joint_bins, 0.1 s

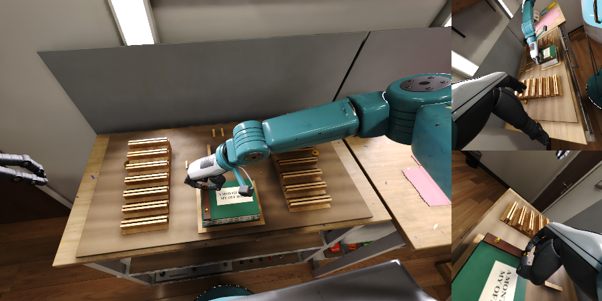R joints 82 31 -107 108 59 -35 18, 407 -15 870, 0 1 -100, 33 94 1, 5, tips 18 32 106, 18 60 108, 6 44 67. L joints 58 95 -50 124 114 -58 -36, 361 330 1055, 0 0 -100, -49 87 0, 96, tips 15 12 123, 21 -106 124, 4 -106 125. Torso joints 334. Base. Head -12 52. Camera 132 -15 1383, 60 -13 -79, -20 -98 0

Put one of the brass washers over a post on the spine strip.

128 128 128 128 128 128 128 9 128 128 128 128 130 129 128 128 128 128 128 128 128 128 128 128 255 128 128 128 128 128 128 128 128 128 128 128 128 128 128 128
